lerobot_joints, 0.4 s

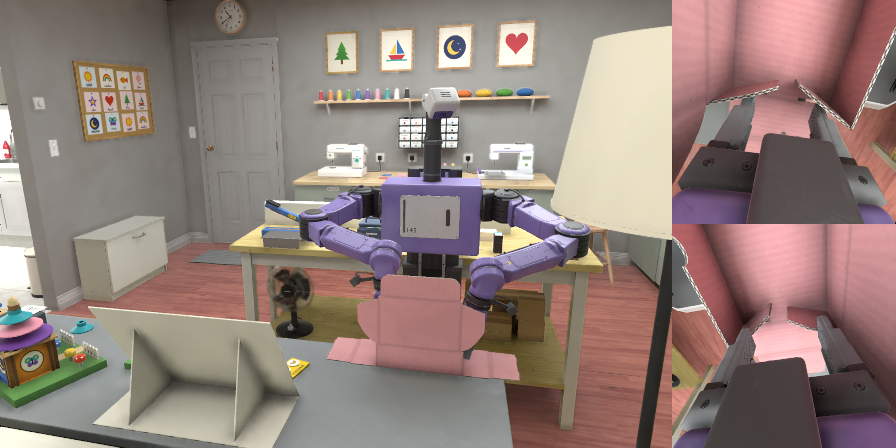R joints 85 25 89 82 -61 -105 -1, 552 -81 854, 0 0 -100, 100 1 0, 76. L joints 80 40 91 90 -65 -88 -14, 546 131 825, 2 -22 -98, -100 -2 -2, 66. Torso joints 691. Base. Camera 1760 115 1465, -94 -25 -25, -26 97 -2
{"right_j1.pos": 85.5, "right_j2.pos": 25.1, "right_j3.pos": 88.9, "right_j4.pos": 81.5, "right_j5.pos": -61.0, "right_j6.pos": -104.6, "right_j7.pos": -1.2, "right_grip.pos": 81, "left_j1.pos": 79.8, "left_j2.pos": 40.2, "left_j3.pos": 90.8, "left_j4.pos": 89.8, "left_j5.pos": -64.6, "left_j6.pos": -88.0, "left_j7.pos": -14.5, "left_grip.pos": 70, "t1.pos": 691.5, "forward.pos": 0.0, "left.pos": 0.0, "turn_left.pos": 0.0}

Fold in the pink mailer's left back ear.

{"right_j1.pos": 84.2, "right_j2.pos": 25.1, "right_j3.pos": 88.6, "right_j4.pos": 81.4, "right_j5.pos": -62.5, "right_j6.pos": -103.2, "right_j7.pos": -2.0, "right_grip.pos": 83, "left_j1.pos": 80.2, "left_j2.pos": 31.7, "left_j3.pos": 90.6, "left_j4.pos": 85.1, "left_j5.pos": -64.3, "left_j6.pos": -89.5, "left_j7.pos": -10.2, "left_grip.pos": 100, "t1.pos": 691.0, "forward.pos": 0.0, "left.pos": 0.0, "turn_left.pos": 0.0}
